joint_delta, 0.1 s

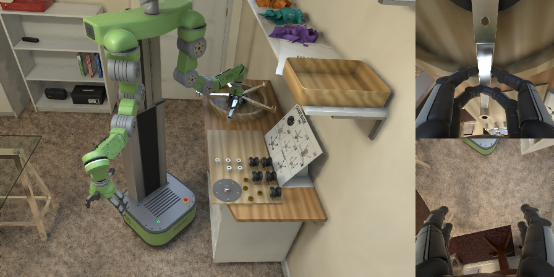R joints 52 -20 75 56 123 144 40, 325 -511 975, 0 0 -100, 86 52 0, 126, tips 18 -74 147, 18 74 147, -18 74 147, -18 -74 147. L joints 85 -11 52 56 134 138 -110, 141 556 863, 10 -21 -97, 90 44 0, 19, tips 19 17 146, 18 -18 146, -18 -8 143, -18 1 139. Torso joints 792. Base. Camera 1054 -813 1978, -48 59 -65, 74 67 7

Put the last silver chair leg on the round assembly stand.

L499499499502502498502503t500502500i500498500m500498500r500502500 B500500500
